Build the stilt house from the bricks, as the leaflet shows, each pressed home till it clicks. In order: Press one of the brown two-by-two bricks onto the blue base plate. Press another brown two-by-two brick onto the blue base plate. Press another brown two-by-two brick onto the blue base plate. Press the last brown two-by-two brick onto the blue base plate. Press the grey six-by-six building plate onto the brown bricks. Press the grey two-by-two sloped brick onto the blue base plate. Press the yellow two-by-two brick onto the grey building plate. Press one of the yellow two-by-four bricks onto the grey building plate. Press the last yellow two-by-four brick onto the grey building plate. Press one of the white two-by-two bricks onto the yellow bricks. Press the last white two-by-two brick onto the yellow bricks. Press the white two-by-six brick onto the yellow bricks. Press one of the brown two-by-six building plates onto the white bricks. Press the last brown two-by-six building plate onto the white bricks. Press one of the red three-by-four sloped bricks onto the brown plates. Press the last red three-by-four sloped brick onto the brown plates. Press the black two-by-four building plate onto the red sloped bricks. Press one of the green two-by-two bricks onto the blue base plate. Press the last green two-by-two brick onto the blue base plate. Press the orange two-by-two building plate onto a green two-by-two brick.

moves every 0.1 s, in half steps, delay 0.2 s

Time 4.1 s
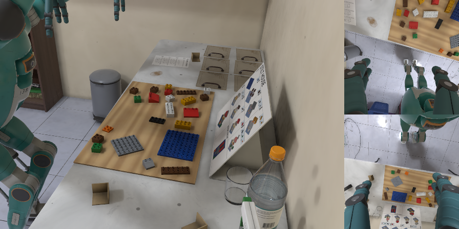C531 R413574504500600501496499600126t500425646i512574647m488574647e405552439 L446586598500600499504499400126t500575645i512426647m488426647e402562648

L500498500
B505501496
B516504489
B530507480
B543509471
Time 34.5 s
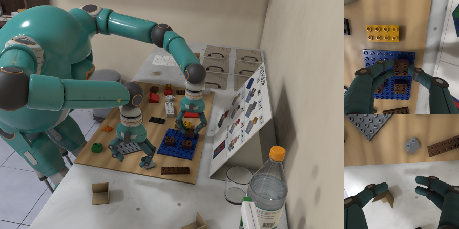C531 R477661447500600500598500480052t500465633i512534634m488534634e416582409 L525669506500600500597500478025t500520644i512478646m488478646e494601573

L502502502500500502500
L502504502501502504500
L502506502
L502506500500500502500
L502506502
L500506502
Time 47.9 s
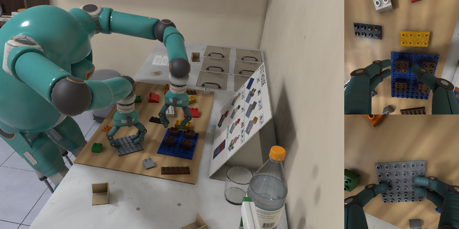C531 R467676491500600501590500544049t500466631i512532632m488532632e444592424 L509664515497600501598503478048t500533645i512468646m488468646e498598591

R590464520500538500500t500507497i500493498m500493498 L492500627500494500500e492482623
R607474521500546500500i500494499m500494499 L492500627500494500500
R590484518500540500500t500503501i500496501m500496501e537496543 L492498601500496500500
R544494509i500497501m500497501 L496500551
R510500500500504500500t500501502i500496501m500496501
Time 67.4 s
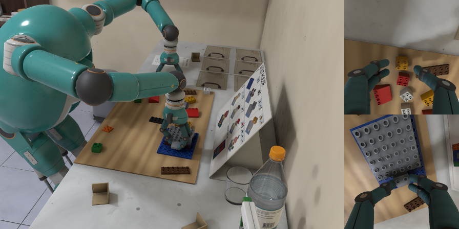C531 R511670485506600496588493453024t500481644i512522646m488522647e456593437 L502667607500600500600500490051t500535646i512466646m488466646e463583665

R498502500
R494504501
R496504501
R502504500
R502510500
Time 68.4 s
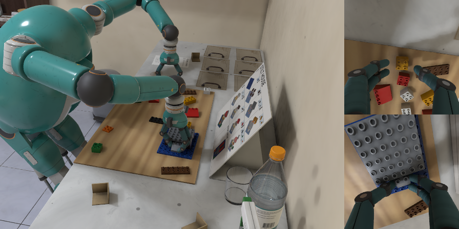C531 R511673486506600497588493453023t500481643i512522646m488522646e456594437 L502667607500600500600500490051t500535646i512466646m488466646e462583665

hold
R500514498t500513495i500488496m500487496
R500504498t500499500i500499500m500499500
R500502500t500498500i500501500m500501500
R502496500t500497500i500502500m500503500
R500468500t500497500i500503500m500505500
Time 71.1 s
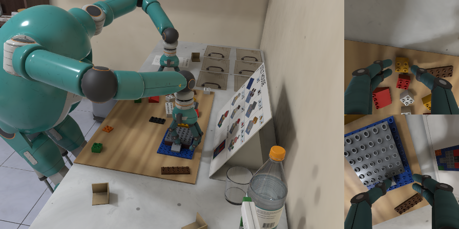C531 R520667484509599495587490451049t500465647i512530647m488531647e458592440 L502673607500600499600500490030t500523646i512477647m488477647e464585665

R478472504500494500500t500504499 Lt500473487i500521492m500521492
R450474506500482502500t500505498e477476471 Lt500471485i500523491m500523491
R420478509501468506500t500505498e467474461 Lt500471485i500524491m500524491
R399480513504456510500e460476456
R389484514504450510500 Lt500472486
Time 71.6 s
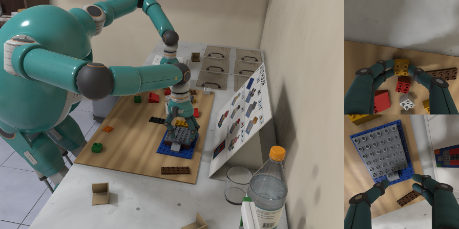C531 R512661485509599496591490459047t500466646i512530647m488531647e453587434 L502673607500600498600500490025t500521645i512478646m488478646e464585665

R391488514502452510500 L500498500
R399494515500456510500 L500490500
R417504512499466508500 L500466500
R438514508501480506500 L501446492
R464520506501492504500 L509446454
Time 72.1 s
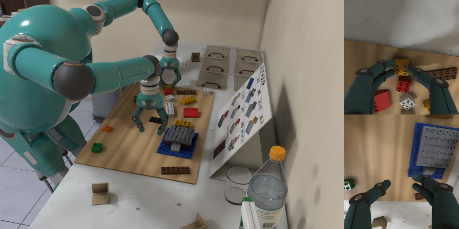C531 R484657489502600500600498500045t500468645i512530647m488531647e444584426 L502672607500600498600500490025t500520644i512478646m488478646e463584665

R488520502e502504502 L514460413500502500500e558508456
R500516500 L520476385500504500500
L520488377502506500500
L520494373500506500500
L520494373500506500500e575522401
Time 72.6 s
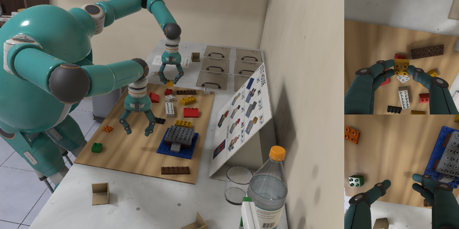C531 R477661490500600500600500506045t500468645i512530647m488531647e444585425 L505661588500600499599500488025t500520644i512478646m488478646e478587653

L518494375500506500500e566516394
L518494373500506500500e557514387
L518494373500506500500
L520492373500504498500
L518494375500506498500
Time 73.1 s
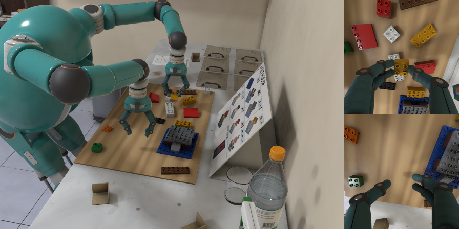C531 R477661490500600500600500506045t500468645i512530647m488531647e444585425 L510659554499600500598501482025t500520644i512478646m488478646e495592623

L518494373500506500500
L518496377500506500500
L516498386
L513508407500502498500
L511520431500502498500
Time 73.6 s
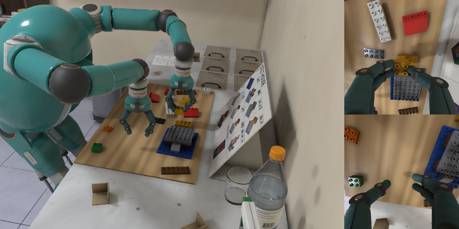C531 R477661489500600500600500506045t500468645i512530647m488531647e444585425 L515657521499600500597501478025t500520644i512478646m488478646e498594590

L508526462
L504524487
L500516500
hold
hold
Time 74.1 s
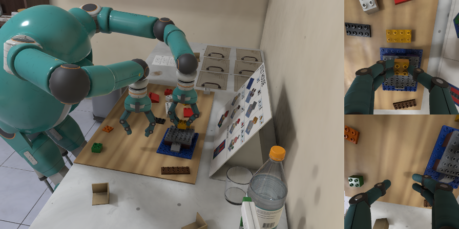C531 R477661490500600500600500506045t500468645i512530647m488531647e444585425 L517662508500600500597500477025t500520644i512478646m488478646e496598579

hold
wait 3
Rt500492500i500509500m500508500 L500502502498500502500
Rt500483500i500517500m500517500 L499504504499498504500
Rt500483500i500517500m500517500 L499506504
L500506502
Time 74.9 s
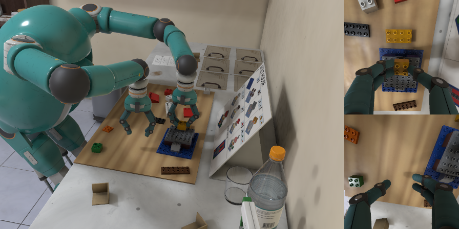C531 R477661489500600500600500506052t500465646i512534647m488534647e444585425 L517663508499600500597501477025t500520644i512478646m488478646e496598580

L500506502
L500506502
L498504498t500473487i500525490
Ri500501500 L495502495
L499504494
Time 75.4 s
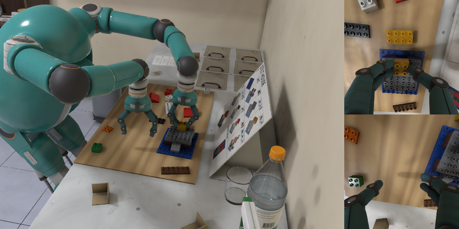C531 R477661490500600500600500506081t500450646i512548647m488548647e444585425 L517664509498600499597501477025t500520644i512478646m488478646e496599581

L506504497
L504502501
L499504504
L497510505
L498518502
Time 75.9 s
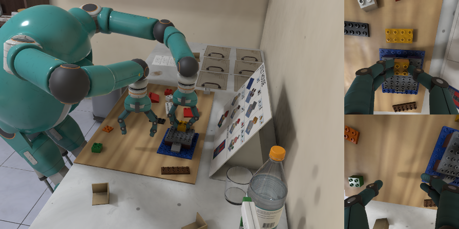C531 R477661489500600500600500506081t500450646i512549647m488548647e444585425 L517664508498600499597501477025t500521644i512478646m488478646e496599580

L500524502
L500526502
L498524502
L498524502t500472486i500523491
hold
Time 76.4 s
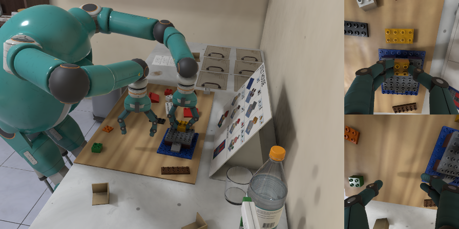C531 R477661490500600500600500506081t500450646i512549647m488548647e444585425 L517665508499600499597501477025t500521644i512479646m488479646e496600580

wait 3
R504500499
R506500497
hold
hold
R502500500
L498522502t500478491i500518494m500518494
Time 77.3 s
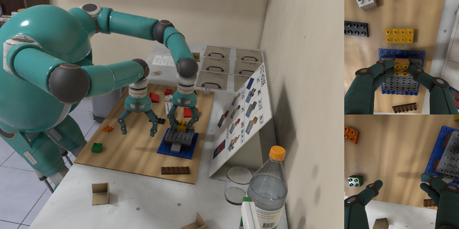C531 R477661489500600500600500506081t500450646i512549647m488548647e444585425 L517665508499600499597501477025t500521644i512479646m488479646e496600580

L498512502t500492498i500506499m500506499
L498502502t500501500i500499500m500499500
L500500502t500502500i500498500m500498500
L500498502t500502500i500497500m500497500
L501484504t500503500i500496500m500496500
L502470514500498500500t500511500i500490500m500490500
L507470545500488500500
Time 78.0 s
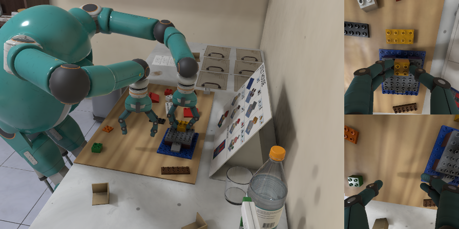C531 R478661489500600500600500506081t500450646i512549647m488548647e444585425 L517664509498600500597502477032t500525645i512475646m488475646e496599581

R500500502 L511482579500476500500
R510488511 L515494605500464500500t500503500e511484604
R522478521500502500500 L517500615500456500500t500501501
R547480541500508500500 L515502619500454500500
R571486561500512500500 L515504619502454500500
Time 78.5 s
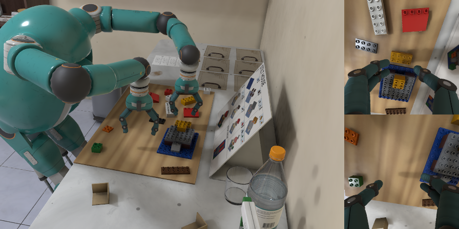C531 R480659491500600500600500505081t500450646i512549647m488548647e446584427 L520659530499600499600501502051t500535645i512467646m488467646e498594602

R586494577500516500500e568500584 L516506621502454500500
R591496582500518500500 L517506617502454500500
R594498582500520500500 L514506611502456500500i500500501
R592500582500518500500 L513510603502462500500
R590506579500516500500 L512516583502474500500
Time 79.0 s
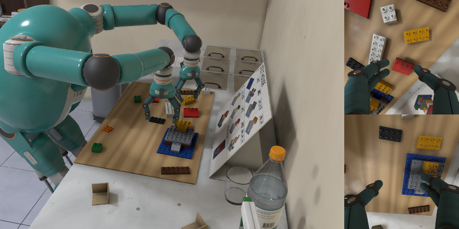C531 R502657511499600500600501490081t500450646i512549647m488548647e462586449 L524661562500600500590500543052t500535646i512466646m488467646e493592629

R581516572502514498500 L508524560500486500500
R554538546502508498500 L503528532500494500500
R526554520 L502524512
R509552503e505522515 L500514500
R502534500500500498500e501510504
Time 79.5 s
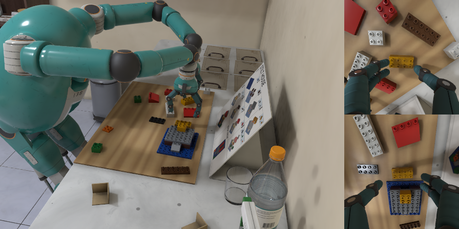C531 R519664526499600500598501480081t500450646i512549647m488548647e470594471 L526666576500600500583500555052t500535646i512466647m488467646e488594639

R498516500
hold
R500500498
hold
hold
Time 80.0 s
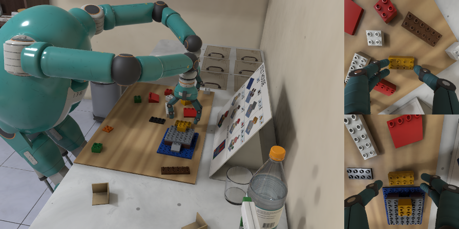C531 R519668526500600500598500480081t500450646i512549647m488548647e470595471 L526667575500600500583500555052t500535646i512466647m488467646e488594639

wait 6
R498520500t500509500i500492500m500492500 Lt500508500i500492500m500491501
R500538500498502498500t500512500i500488500m500489500 Lt500515500i500485500m500484501
R500536500i500488500m500488500
R502518500t500508500i500489500m500489500
Rt500499500i500495500m500499500 Lm500497499
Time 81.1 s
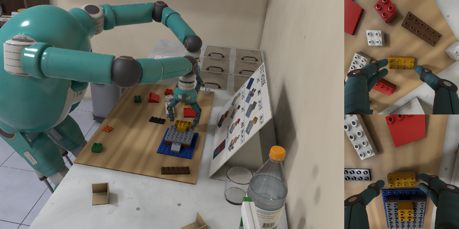C531 R519674526501600499598499480062t500460646i512539647m488539647e470598472 L526667575500600500583500555075t500547646i512455647m488454647e488594638

Rt500511498i500493499m500493499
Rt500524494i500485497m500484497
Rt500534490i500477495m500476495
Ri500477495m500476495
Rt500533490i500474494m500474494
R500496500
R500488500
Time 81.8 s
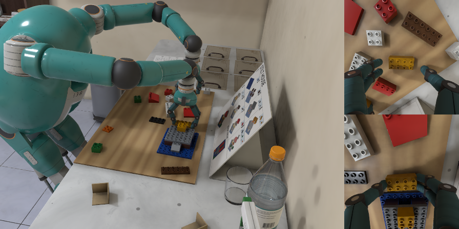C531 R519674526501600499598499480057t500463645i512537646m488537647e470599472 L526667575500600500583500555081t500550646i512452647m488451646e488594639

R500466500
R500444500500498500500 L500500500
R497426494500486500500
R492426487500472500500
R489450482502454500500e494466473
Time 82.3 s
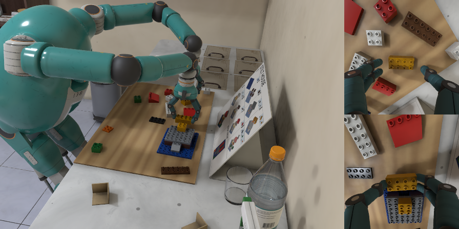C531 R519664525501600499599499484057t500463645i512537646m488537647e470593470 L526667575500600500583500555081t500550646i512452647m488451646e488594639

R486480476500438502500
R486494474500432502500
R486498474500430502500
R486498474500430500500
R484498474500430500500e489496467
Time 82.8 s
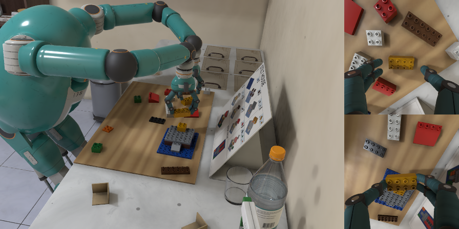C531 R515657519501600500593499537057t500463645i512537646m488537647e468589462 L526667575500600500583500555081t500550646i512452647m488451646e488594638

R484498474500432502500e489494471
R484496476500430502500e490496473
R484498476500432502500e490500473
R486500474500436502500e490498475
R486502474500446500500e490502475
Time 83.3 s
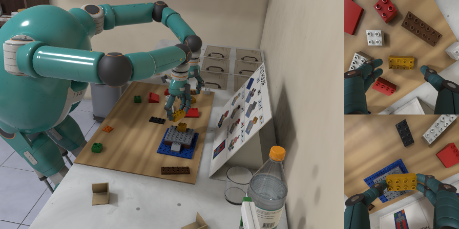C531 R511656513500600500552500585057t500463645i512537646m488537647e465588454 L526667575500600500583500555081t500550646i512452647m488451646e488594638

R486506476500458500500e488504474
R490516486500476500500
R495520493
R500516498
hold
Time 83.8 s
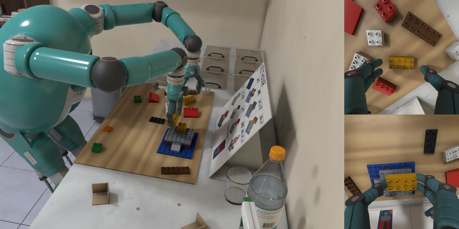C531 R508659508500600500523500597057t500463645i512537646m488537647e463590449 L526667575500600500583500555081t500550646i512452647m488451646e488594639

hold
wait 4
R498504500
R498508500502500498500
R498516500
R500520500
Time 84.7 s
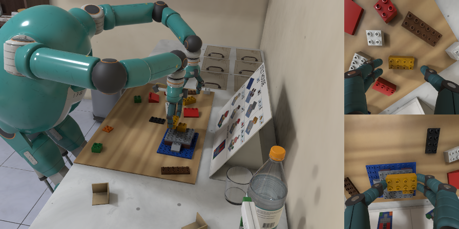C531 R508660508501600501523499597057t500463645i512537646m488537647e463591449 L526667575500600500583500555081t500550646i512452647m488451646e488594638

R502520498
R504518499
R502514502
R501508504
R500504498
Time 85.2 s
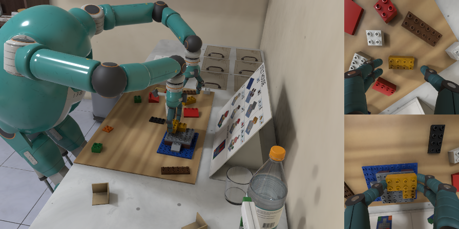C531 R508665508501600501523499597057t500463645i512537646m488537647e463593449 L526667575500600500583500555081t500550646i512452647m488451646e488594638

R499502494
R499502496
R501504504
R501510504
R500518502
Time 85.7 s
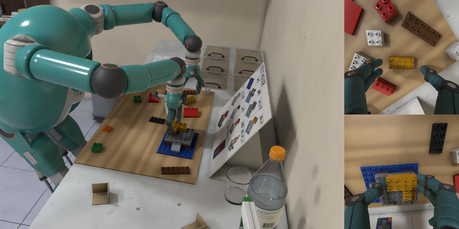C531 R508665507501600501523499597057t500463645i512537646m488537647e463594449 L526667575500600500583500555081t500550646i512452647m488451646e488594638

R500526500
R500532500
R500532500
hold
hold
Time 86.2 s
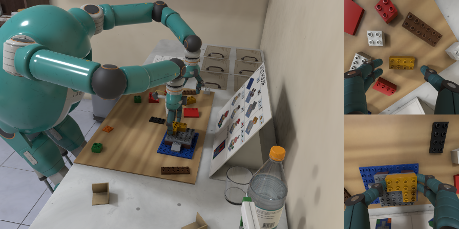C531 R508667508502600501523499597057t500462645i512536646m488536646e463595449 L525667575500600500583500555081t500550646i512452647m488451646e488594638

R500512500t500517497i500487498m500487498 L502522500498500500500t500490500i500508500m500509500
R500500500t500501500i500500501m500500501 L500540500t500487500i500511500m500512500
R500498500t500499500i500501500m500501500 L498536500498498500500i500511500m500512500
R500496500t500498500i500503500m500503500 L500516500t500491500i500511500m500511500
R500482500t500497500i500503500m500503500 Lt500493499i500506499m500506500
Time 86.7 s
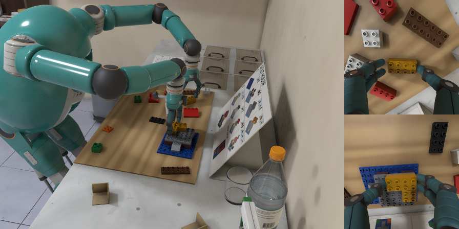C531 R508666508501600501523499597061t500460645i512537647m488538647e463595449 L525673575500600499583501556062t500539646i512460647m488461646e488597639

R494466503500502500500t500493500i500508500m500508500e497476496 Lt500481496i500514498m500514498
R470458517500506500500t500493500e497470496 Lt500469490i500522495m500523495
R438462532500510502500e495472493 Lt500469490i500523494m500524494
R414474544498514500500t500498501e498476498 Lt500467490i500526494m500527494
R401488553498516500500e501484508 Le502494498
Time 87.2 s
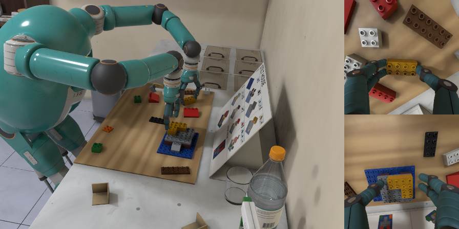C531 R502659511501600501527499596075t500453645i512545646m488546647e462589448 L525673575500600498583501556057t500537645i512462647m488462646e488597639

R400496555498518502500e507490515 L500498500
R405498552500518502500e509494521 L500490500
R422508541500514502500e512504524 L500466498
R442514532500508502500e509504521 L501444492500498500500
R468520517e506510513 L500442453500490500500
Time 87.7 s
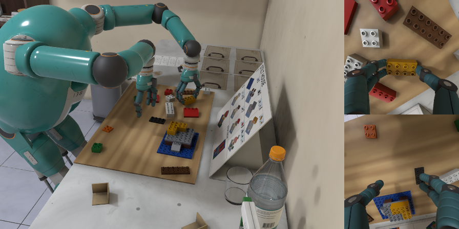C531 R477657525501600500541500591077t500452646i512546646m488546647e464587452 L525670575500600498583501556057t500537645i512463647m488463646e488595639

R489522506 L500452411500480500500
R498518498 L495472385502470502500
R502504500 L498476375502462500500
L497482373500458500500
L497482373500456500500e522496385
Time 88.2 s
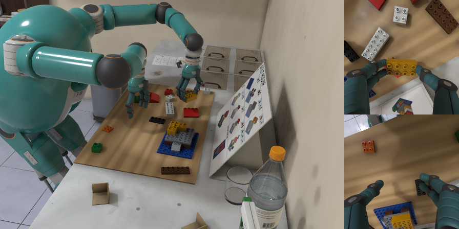C531 R472661527500600500542500591077t500452646i512546646m488546647e465589454 L525659553500600499569501572057t500537645i512463647m488463646e495593621

L495484373500456500500e513492380
L495484373500458498500
L496484379500460498500
L497488385502464500500
L497502405500474500500
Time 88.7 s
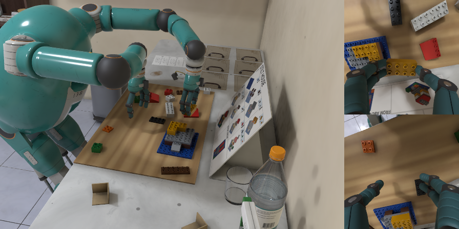C531 R473661527500600500542500591077t500452646i512546646m488546647e465589454 L524654519500600500536500593057t500537645i512463647m488463646e498592589

L498514427500486498500
L500522462500494498500
L500524486
L502516500
hold
